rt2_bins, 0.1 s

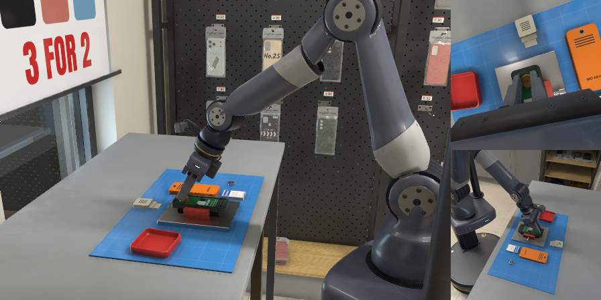R 522 218 58, 38 25 -89, 56 -83 0, 18. Camera -278 862 518, 68 -66 -32, -70 -72 0

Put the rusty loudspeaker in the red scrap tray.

0 128 128 130 128 128 128 223
